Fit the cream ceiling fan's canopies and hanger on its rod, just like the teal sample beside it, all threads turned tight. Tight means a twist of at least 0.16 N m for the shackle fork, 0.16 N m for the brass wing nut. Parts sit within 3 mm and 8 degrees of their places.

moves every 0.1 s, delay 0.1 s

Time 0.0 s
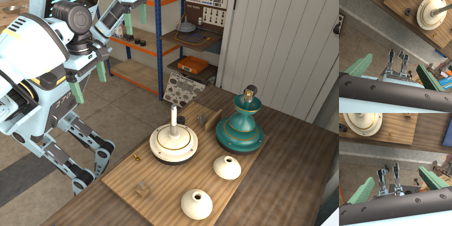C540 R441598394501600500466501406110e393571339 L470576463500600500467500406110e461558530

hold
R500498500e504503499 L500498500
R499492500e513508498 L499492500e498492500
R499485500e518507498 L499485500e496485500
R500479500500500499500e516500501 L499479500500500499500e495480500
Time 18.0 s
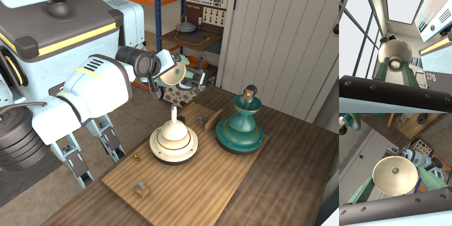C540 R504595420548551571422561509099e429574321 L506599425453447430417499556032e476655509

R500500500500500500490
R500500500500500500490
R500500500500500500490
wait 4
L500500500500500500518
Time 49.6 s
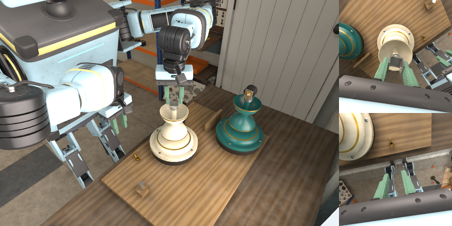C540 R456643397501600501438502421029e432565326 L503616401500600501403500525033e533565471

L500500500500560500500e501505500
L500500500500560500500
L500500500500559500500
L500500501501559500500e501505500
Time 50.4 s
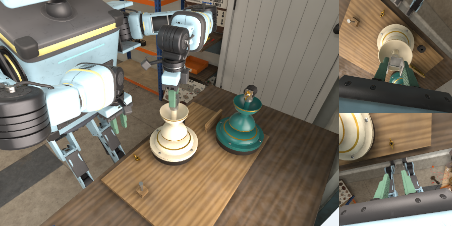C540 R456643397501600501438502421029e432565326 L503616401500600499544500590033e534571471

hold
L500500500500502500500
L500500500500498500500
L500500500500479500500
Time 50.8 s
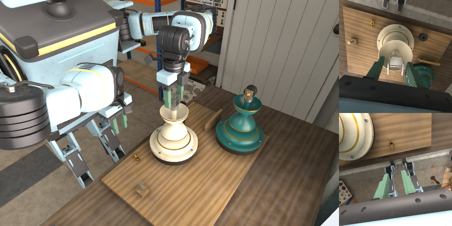C540 R456643397501600501438502421029e432566326 L503616401500600500562500578054e534571471

L500500500500456500500
L500500500500444500500e499493500
L500500500500441500500
L500500499500441500500
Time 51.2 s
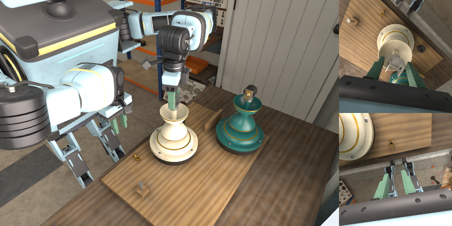C540 R456643397501600501438502421029e432565326 L503616401501600500502500600054e534569471

L500500499500440500500e499493499
L500500500500440500500
L501499500500440500500
L501500500500440500500e499493501
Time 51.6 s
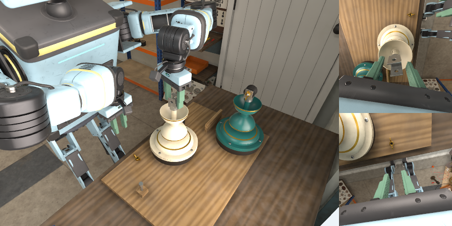C540 R456643397501600501438502421029e432566326 L503616401500600501423500564054e533566471

L500500500500440500500
L500500500500441500500
L501500500500441500500e498491501
L501500500500440500500
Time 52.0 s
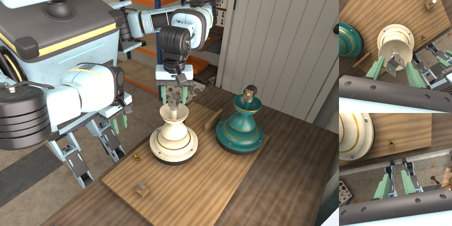C540 R456643397501600501438502421029e432566326 L503616401500600502402500480054e533563471

L500499500500442500500
L500501500500461500500
L500500500500484500460
L500500500500497500460
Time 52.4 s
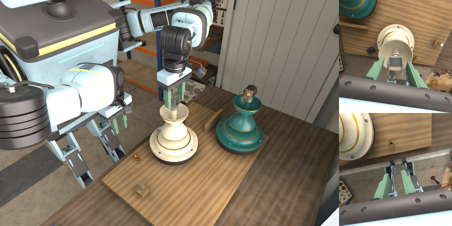C540 R456643397501600501438502421029e432566326 L503616401499600501437501423054e532562471

L500499500499500500460
L500500500499500500464
L500500500500500500500
hold
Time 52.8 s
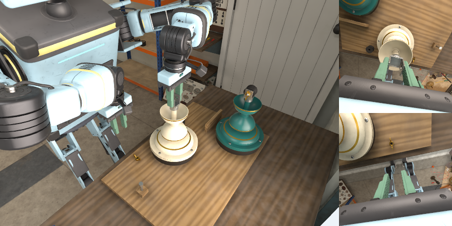C540 R456643397501600501438502421029e432566326 L503616401499600501438500422033e532562472

hold
hold
L500500500500524500500e500500500
L500500500500548500500
L500500500500556500500
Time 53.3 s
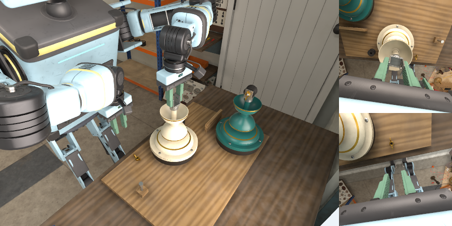C540 R456643397501600501438502421029e432565326 L503616401499600501415500448033e533562471

L500500500500556500500e501506498
L500500500500557500500
L500500500500557500500
L500500500500557500500e501505500
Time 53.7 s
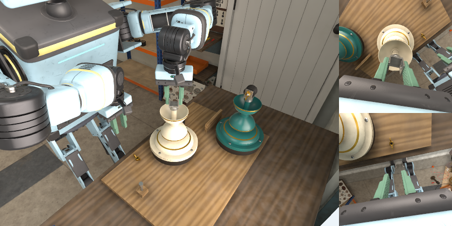C540 R456643397501600501438502421029e432566326 L503616400500600501405500530033e533566471

L500500500500557500500
L500500501500556500500
L500500501500556500500e501505501
L500500501500557500500
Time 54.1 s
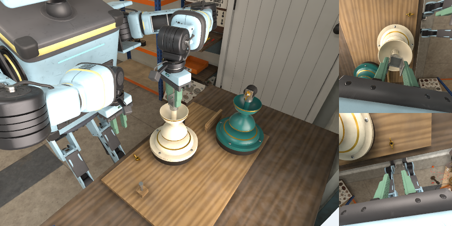C540 R456643397501600501438502421029e432566326 L503616401500600501459500591033e534568471

L500500500500557500500
L500500500500557500500e500503499
L500500500500555500500
L500500500500544500500
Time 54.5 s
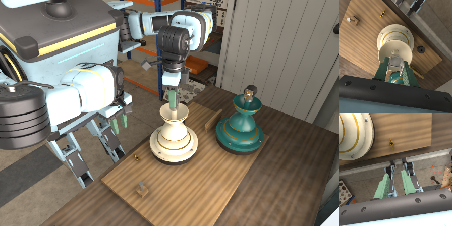C540 R456643397501600501438502421029e432565326 L503616401500600500541500591033e534570471

L500500500500532500500
L500500500500518500500
hold
hold
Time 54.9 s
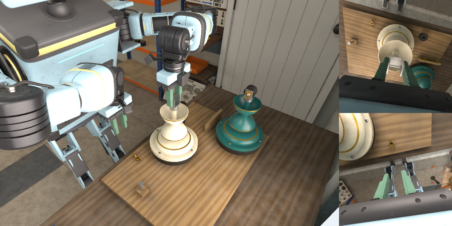C540 R456643397501600501438502421029e432566326 L503616401500600500563500577033e534571471

L500500500500504500517
hold
hold
hold
L500498500
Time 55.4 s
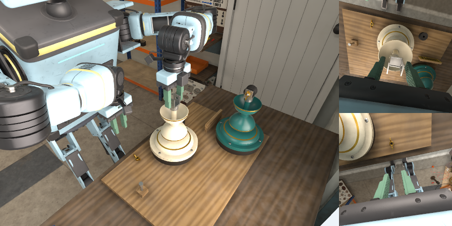C540 R456643397501600501438502421029e432566326 L503616401500600500566500575050e534571471

L500491500
L500484500
L500479500500499500500
L502477499500496500504
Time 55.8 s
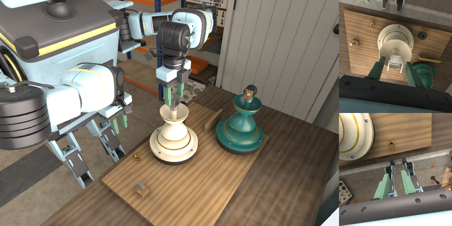C540 R456643397501600501438502421029e432566326 L503612401500600500566500575050e534569471

L511476497500485500500e497484499
L522479496500474500500e498486503
L529490502500469501500e500493511
L531505511500467501500
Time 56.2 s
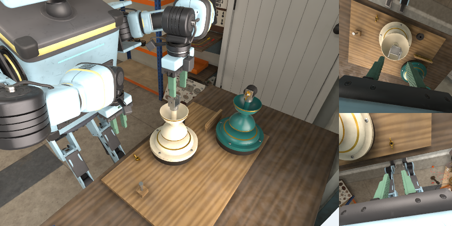C540 R456643397501600501438502421029e432566326 L509602400500600500543500590054e533564472

L526521520500463500500
L519535526500461500500
L511541528500461500500
L505542528500461500500e500516532
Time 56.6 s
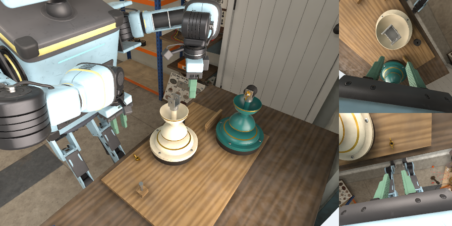C540 R456643397501600501438502421029e432566326 L520613409500600500489500599054e534570485

L500542528500461500500e498515530
L497542527500462500500e497517527
L494544527500466501500e496518525
L492543527500472501500
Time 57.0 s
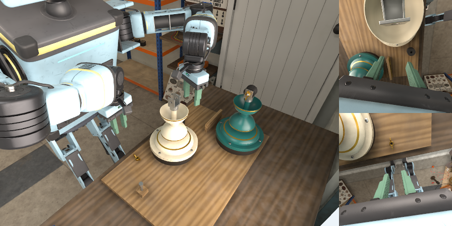C540 R456643397501600501438502421029e432565326 L519632421500600500437500577054e533578498

L491543526501484500500
L489542525
L488538522500499500500
L489533519
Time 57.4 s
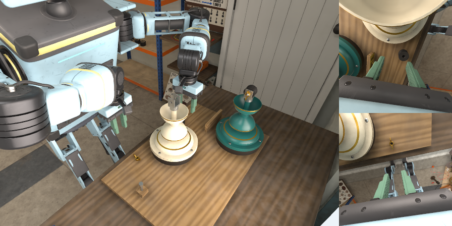C540 R456643397501600501438502421029e432565326 L515650432499600500422499563054e531585507

L491524513
L494516508
L497508503
hold
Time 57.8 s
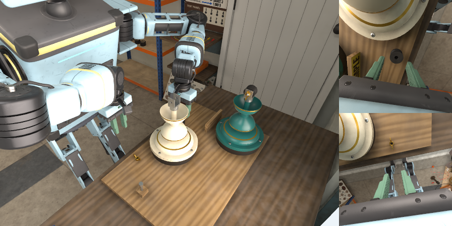C540 R456643397501600501438502421029e432565326 L511659437499600500422499563054e529589510

hold
hold
L500509500
L500519500
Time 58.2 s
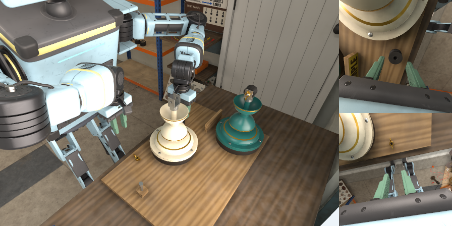C540 R456643397501600501438502421029e432565326 L511661437499600500422500563054e529589510

L500524500e501506496
L501522500
L501517500
L499512500
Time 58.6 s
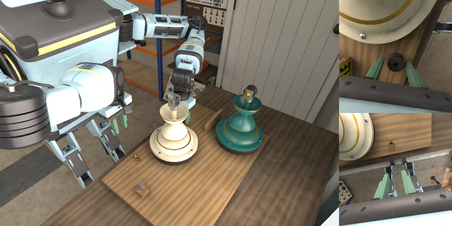C540 R456643397501600501438502421029e432565326 L511670437499600500422499563054e530592508

L500506500
hold
hold
L500500500500500500460
L500500500500500500460
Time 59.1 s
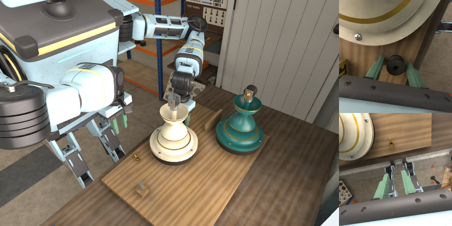C540 R456643397501600501438502421029e432565326 L511672437499600500422499563053e530593508

L500500500500500500460
L500500500500500500490
L500500500500500500490
L500500500500500500490
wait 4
L500490500
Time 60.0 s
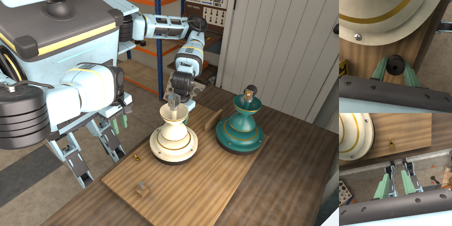C540 R456643397501600501438502421029e432565326 L511672437499600500422499563038e530593508

L500479500
L501467499
L501458499
L502451497
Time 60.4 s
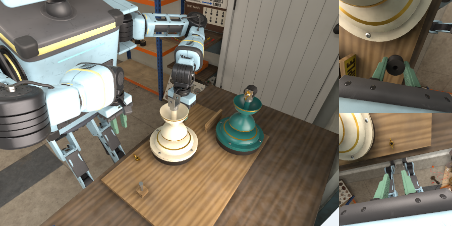C540 R456643397501600501438502421029e432565326 L512658437499600500422500563038e530588510

L501449494498500501500
L499449489491500507500e496480513
L497449485483500514500
L496448481478500518500
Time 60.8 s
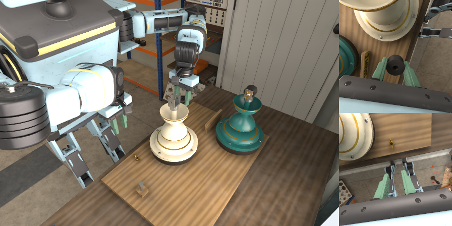C540 R456643397501600501438502421029e432565326 L511636432489599487422500563038e528580516

L495448478477500519500
L494448474476500519500
L493449471476500520500
L492451469476500520500
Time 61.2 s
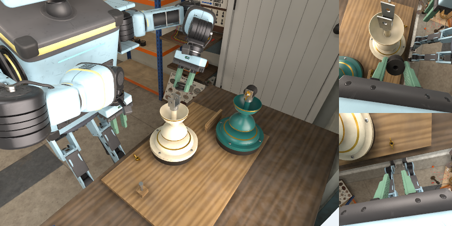C540 R456643397501600501438502421029e432565326 L508614422463582456422499563038e524579522

L491454466475500520500e501501498
L489461462475500519500
L488472460477500518500
L489492464479500517500
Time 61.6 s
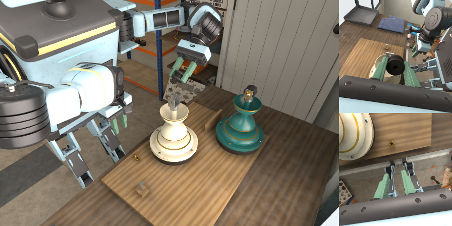C540 R456643397501600501438502421029e432565326 L503597406444549433423499564038e526581519

L491509472481500516500
L495516484486499512500
L497515493491499507500
L499509498496499504500
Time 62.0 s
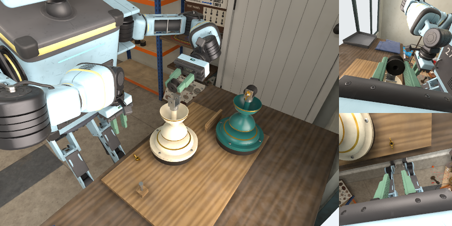C540 R456643397501600501438502421029e432565326 L501601398438522425423499564038e527591516

hold
L500501500500500500500
hold
hold
L499504500
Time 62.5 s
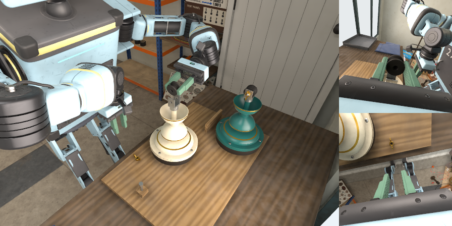C540 R456643397501600501438502421029e432565326 L501602398438521424423499563038e527592516

L499508500
L499508499498501501500e499511499
L500506499497500502500e498514500
L500505500495500504500e497514500
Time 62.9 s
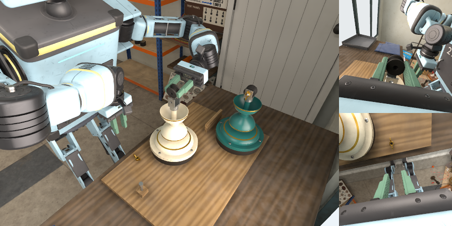C540 R456643397501600501438502421029e432566326 L501605398437518424423499564038e526596516

L500503501494500505500e496515501
L500503501494500505500
L500503501494500504500
L501501500496500503500
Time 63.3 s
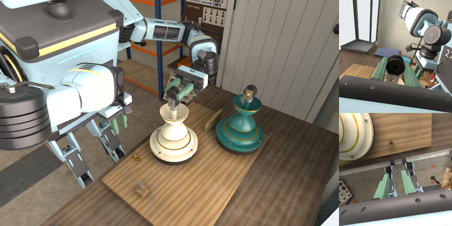C540 R456643397501600501438502421029e432566326 L501606398436507423423499564038e524601517

hold
L500500500
hold
L500501500
L500505500498500501500e496510500
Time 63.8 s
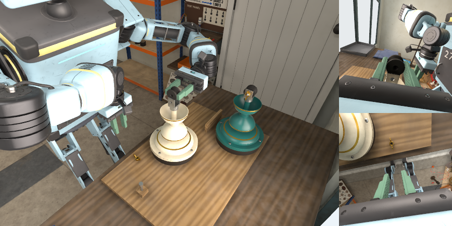C540 R456643397501600501438502421029e432566326 L501606398436505423423499564038e524602517

L501509501496499503500e493517501
L501512501497499503500e494516501
L500513500e496512500
L500510500e497509499
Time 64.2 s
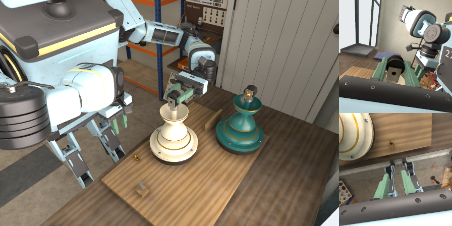C540 R456643397501600501438502421029e432566326 L501611399437500422422499563038e522608517

L500507500e497506499
hold
hold
hold
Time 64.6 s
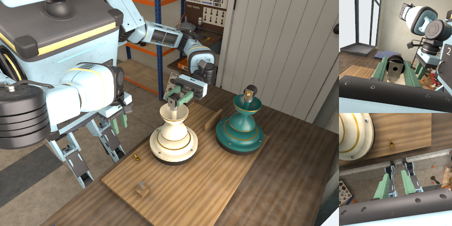C540 R456643397501600501438502421029e432565326 L501612399437500422422499563038e521610517

hold
L500500500500500500514
hold
hold
hold
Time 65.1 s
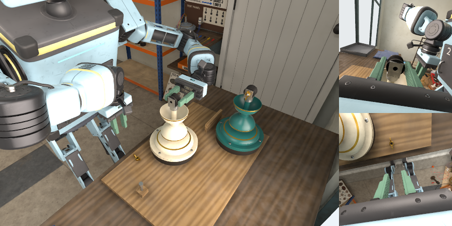C540 R456643397501600501438502421029e432565326 L501612399437500422422499563052e521610517

L500500501
L505500507
L511500514e494503510
L516499519e492503513
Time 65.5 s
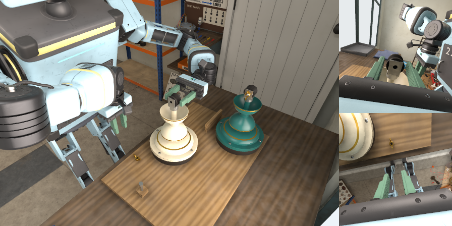C540 R456643397501600501438502421029e432565326 L503612402437500422422499563052e520610519

L517498521502500499474e493499513
L518489521507500497500e497488514
L515481517513500495500e502478511
L506472502517500493500
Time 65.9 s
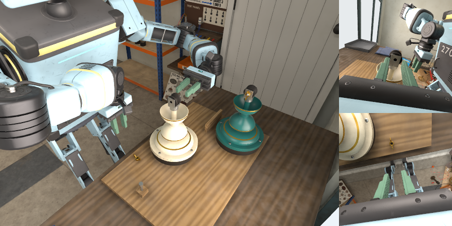C540 R456643397501600501438502421029e432566326 L511608410437511423422496563026e518605525

L495469485519499492500
L484477469520498492500
L478487460520497492500
L474497456520497492500
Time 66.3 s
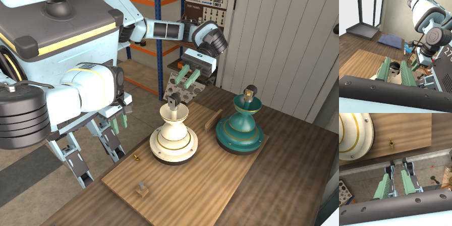C540 R456643397501600501438501421029e432565326 L505599399442541429420488558026e527598511

L473505456520496492500
L473512457520496491500e516479437
L474518458520496491500e510477435
L475523460519495491500
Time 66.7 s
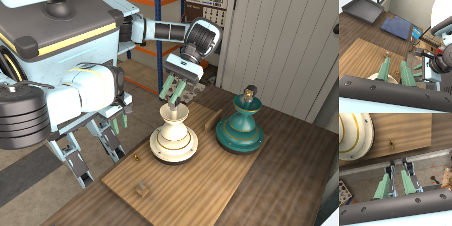C540 R456643397501600501438501421029e432565326 L494604380453567443415483550026e534590483

L476527462519494490500
L478531464519494490500
L479534466518494490500
L481539469518494490500
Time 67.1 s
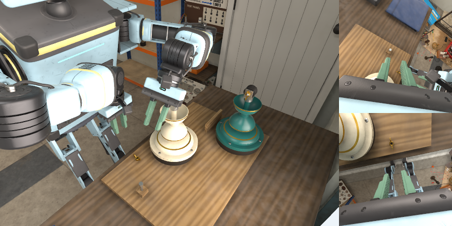C540 R456643397501600501438501421029e432565326 L484617364468587461409484538026e531584455

L482542472517494489500e476493443
L485545476517494489500e472496447
L488546481517494489500
L491545486515494489500
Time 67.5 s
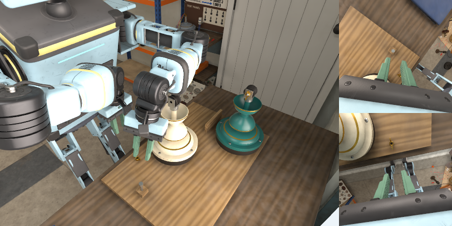C540 R456642397501600501438501421029e432565326 L477636354486598484404490526026e519583432

L494542491513495490500
L497532496510496492500
L499521499506498495500
L500510500503499497500
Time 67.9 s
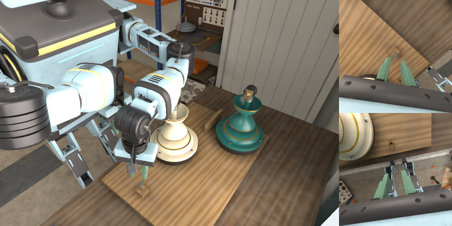C540 R456643397501600501438502421029e432565326 L475650351498600499402499520026e509587421

hold
hold
Le501496501
Le500489499
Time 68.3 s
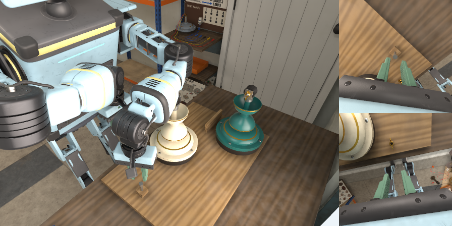C540 R456643397501600501438502421029e432565326 L475651351500600500402500519026e508587420

Le500482499
Le499479498
Le498482498
hold
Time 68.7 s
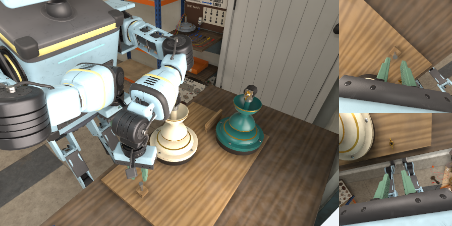C540 R456643397501600501438502421029e432566326 L475651351500600500402500519026e507579419

hold
L501500500
hold
hold
